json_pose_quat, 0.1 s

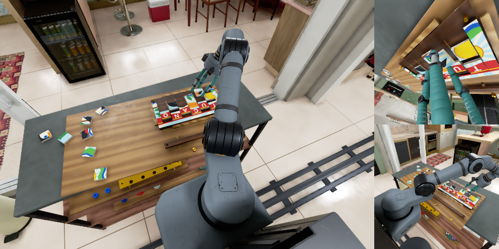R 627 -192 82, 3 49 -87, -6 -87 -49, 58. Base. Camera 6 140 766, 52 -22 -82, -39 -92 0
{"arm": {"position": [0.627, -0.192, 0.082], "rotation": [0.252, -0.967, 0.032, -0.010], "gripper": 0.058}, "base": [0.000, 0.000, 0.000]}

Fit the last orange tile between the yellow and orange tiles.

{"arm": {"position": [0.627, -0.189, 0.077], "rotation": [0.252, -0.967, 0.032, -0.009], "gripper": 0.051}}
